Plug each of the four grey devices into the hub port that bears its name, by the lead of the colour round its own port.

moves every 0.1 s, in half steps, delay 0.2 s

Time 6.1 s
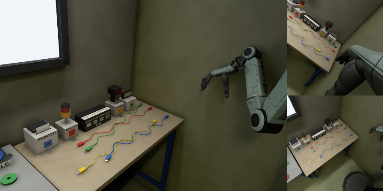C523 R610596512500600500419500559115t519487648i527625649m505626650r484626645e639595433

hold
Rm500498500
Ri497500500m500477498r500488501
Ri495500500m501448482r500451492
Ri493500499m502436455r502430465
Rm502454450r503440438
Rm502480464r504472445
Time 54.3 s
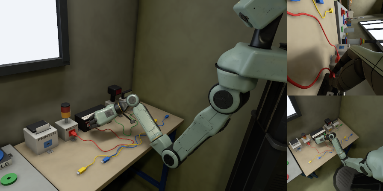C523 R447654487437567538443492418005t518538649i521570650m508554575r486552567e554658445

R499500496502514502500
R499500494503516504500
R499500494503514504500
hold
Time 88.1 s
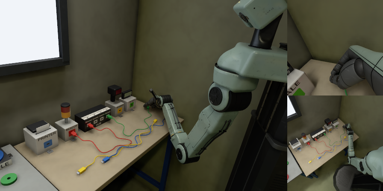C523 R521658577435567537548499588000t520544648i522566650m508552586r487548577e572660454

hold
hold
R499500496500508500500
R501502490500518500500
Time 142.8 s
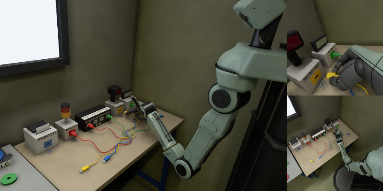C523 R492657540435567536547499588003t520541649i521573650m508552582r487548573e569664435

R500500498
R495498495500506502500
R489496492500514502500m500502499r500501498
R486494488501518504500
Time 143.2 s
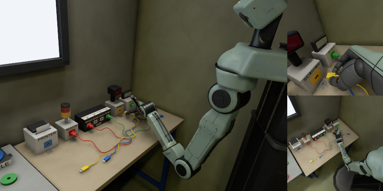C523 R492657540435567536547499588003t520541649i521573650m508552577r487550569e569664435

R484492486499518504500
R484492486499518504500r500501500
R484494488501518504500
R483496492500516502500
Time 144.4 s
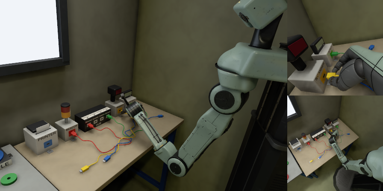C523 R486654536442563551568502574004t519541648i521573650m508554576r487551568e560662437

R496500503
R496502503
R494502503t502507498
R496502503t503509497i502490497
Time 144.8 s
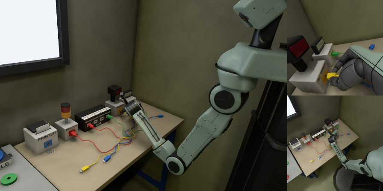C523 R485654537442564551569504573004t519541648i521573650m508554576r487551568e558662438

Rt503511497i502488496
Rt503512497i502487496
R496500503t503514496i502486495
Rt503517495i502483495
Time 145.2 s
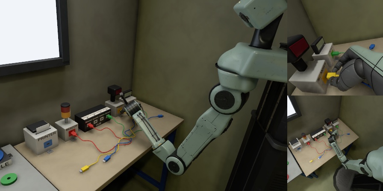C523 R484654537443564551569504573003t519541648i521573650m508554576r487551568e558661438

R494502503
R492502503
R490502503500502500500i503483494
R490502503
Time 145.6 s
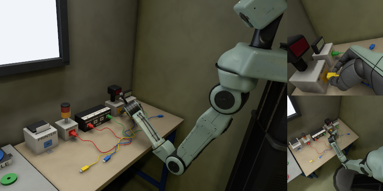C523 R484654537443564551569504573003t519542648i521573650m508554576r487551568e558661438

hold
R492504503
hold
hold
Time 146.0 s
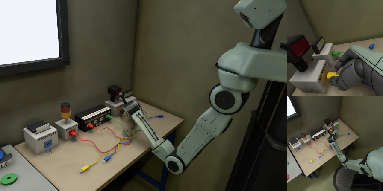C523 R484654537443564552570503572002t518542648i521573650m508554576r487551568e557661439

R490504503500500500500
R488504504500502500500
R486504504
R485504506t505516495
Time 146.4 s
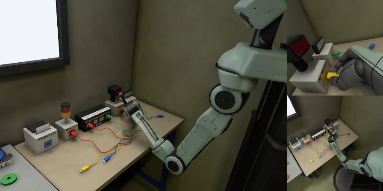C523 R484654537443564552570503571002t518542648i521573650m508554576r487551568e557661439

hold
hold
hold
R487504506
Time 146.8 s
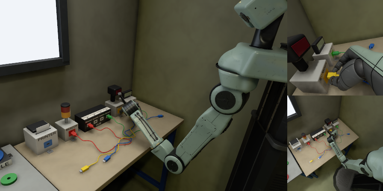C523 R483654537444564553571503571002t518543648i521574650m508554576r487551568e556661439

R483504508
R481506509
R483506508
hold
Rt503515495
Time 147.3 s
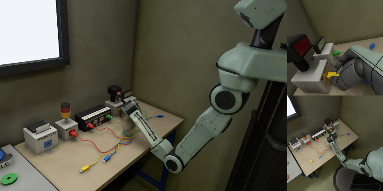C523 R482654538444564553571503571002t519543648i521574650m508554576r487551568e555660439

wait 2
R489504506t502507498i502490497
R492504503t501500500i500499500
R496502503t500499500i500501500
R500500500t500499500
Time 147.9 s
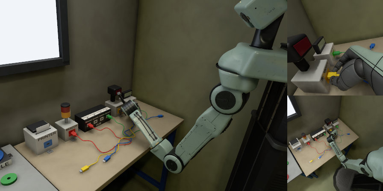C523 R482654538444564553571503571002t518544647i521575650m508554576r487551568e555660439

Rt500499500
Rt501498500i500500499
Rt500494500i499504499m500500501r500500501
R500500500t501493501m500501504r500498506
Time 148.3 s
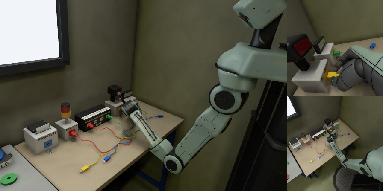C523 R482654538444564553570504571005t518542648i521577650m508554576r487551568e556661439

R502496498t501494501m500498508r500499506
R515478490t501496501i500500501m500499505r500499507
R528462484499498496500i500498500m500499507r500499506
R538462486498494486500i500498500m499500506r500499505
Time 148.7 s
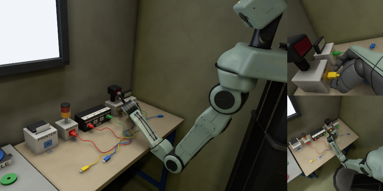C523 R482653537444564553570503571013t519535648i520581650m508553582r487550573e556661439

R542470494495488477500m499500506r500499503
R541482502493486469500
R539488506495486466500r500500501
R539492506493486467500
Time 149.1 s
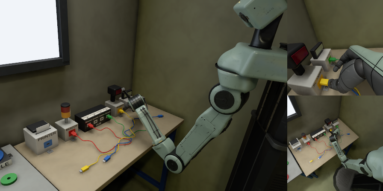C523 R491646535449572547565497576013t519533649i520580650m508553589r487549579e557661440

R539492506493486467500
R535494507493486467500
R535496507493486467500
R531496508495484466500
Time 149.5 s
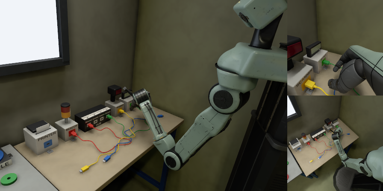C523 R501645536465585539554485583014t519533649i520580650m508553589r487549580e556660443

R530498510495484466500
R530500512493486467500
R528502512493486467500
R526502514495486466500
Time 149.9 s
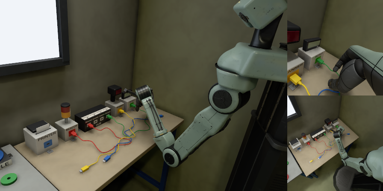C523 R509645538484594531539477589014t519533649i520580650m508553589r487549580e555658447

R526504512495486466500
R526504510493486467500
R526504512493486467500
R526504512495486466500
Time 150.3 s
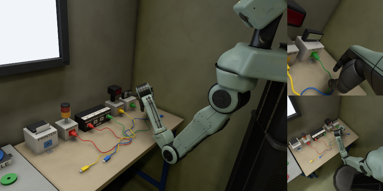C523 R516646540506596526522473594014t519533649i520580650m508553589r487549580e554657450

R526506512495486466500
R528506512493486467500
R528506510493484467500
R528508510495484466500
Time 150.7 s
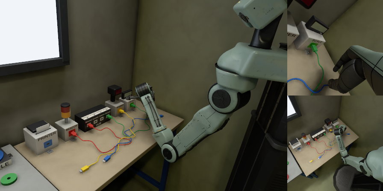C523 R523647543528593524504474597014t519533649i520580650m508553589r487549580e554656452

R528512510495486466500
R530516510493486467500
R530516510493486467500
R531518508493486469500
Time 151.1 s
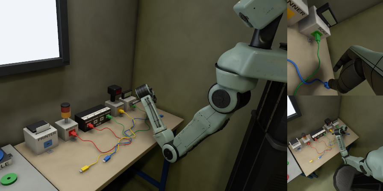C523 R530648545549584524486481597014t519533649i520580650m508553589r487549580e555657452

R531520506495486468500
R525516505496488474500
R517510504497490482500
R510506503499494490500
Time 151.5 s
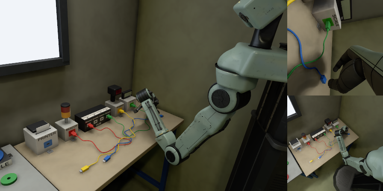C523 R538652547566571526472490596014t519533649i520580650m508553589r487549580e558658450

hold
hold
hold
R505522503
R511542508
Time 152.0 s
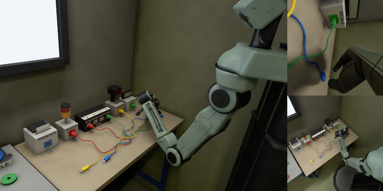C523 R540653548569567528468493595014t519533649i520580650m508553589r487549580e559659448

R517542508
R515534506t500502500i500499500
R509520505t501505500i501496500
R504508501
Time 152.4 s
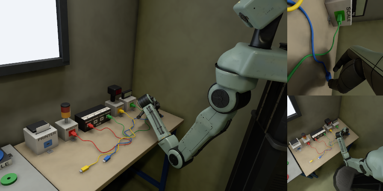C523 R542660549569567528469493595014t519533649i520580650m508553589r487549580e562660446

R500504500t500505500i500495500
Rt501505500i500496500
R500502500t501505500i500496500
Rt502506500i501495500
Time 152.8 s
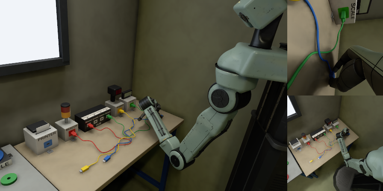C523 R543662550569567528468493595008t518537649i521576650m508553589r487549580e563661445

R500498500t502504499i500496499
R500494500t503511497i502490497m500500497r500500497
R500488500t502515494i502485494m500500496r500500496
R500480500t501510497i501491497
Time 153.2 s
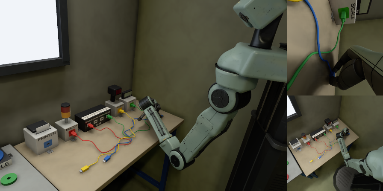C523 R543662550569567528468493595004t518540649i521573650m508553589r487549580e563661445

R500476500500502500500t501507498i501493498m500500496r500500497
R500476500i501494498m500500496r500500497
R500484500r500500497
Rm500500496r500500497
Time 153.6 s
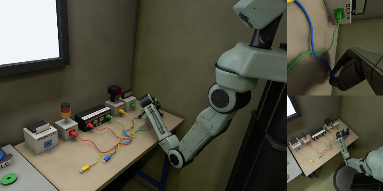C523 R543658550569567527469493595003t518540649i521573650m508553584r487549575e562660447

Rr500501497
Rm500500496r500501497
R498500498500498500500
R489496492500490500500m500500497r500501497
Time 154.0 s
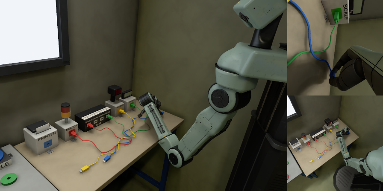C523 R543657550569567527469493595003t518540649i521573650m508553580r487549571e562660448

R479494483500482500500
R472490474500474500500
R465490469500468500500m500501499r499501499
R463488469502466500500t501509497i501492498
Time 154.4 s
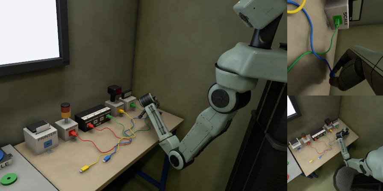C523 R540656547566567534460493591003t518540649i521573650m508553577r487551568e563661445

R464490471500466500500t501511497i501490498r500501500
R464490471500466502500t502512497i502489497
R464490471500466502500t501513496i502486496
R465490469500466500500t502515495i503484494
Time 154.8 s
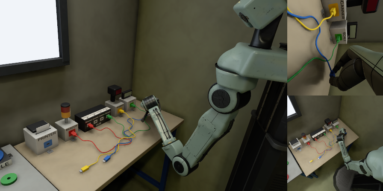C523 R531653541555567550437493578003t518541648i521573650m508554576r486552567e567663439

R465490469500466500500t502517495i502483494
R463492469500466500500
R462494471500466502500
R461496469498466502500t503517494
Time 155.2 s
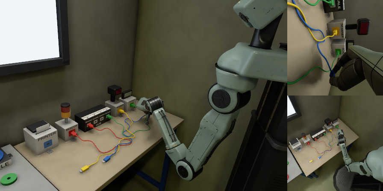C523 R522651535540566563419493558003t518541648i521572650m508554576r486552567e571665434

R461498469498468500500
R459498469500466500500
R459500469500466500500
R461500469500466502500
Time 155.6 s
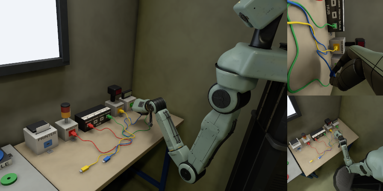C523 R512650528522566571407492536003t518541648i521572650m508554576r486552567e573666431

R461498469500466502500
R462498471500466500500
R460500471498466500500
R460500471498466500500
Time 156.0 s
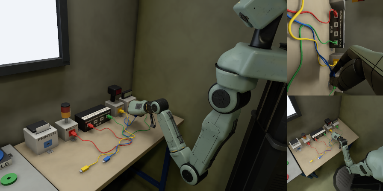C523 R502649521502566575401492510003t518541648i521572650m508554576r486552567e575666429

R460498471500466502500
R460498471500466502500
R462498471500466500500
R462500471498466500500
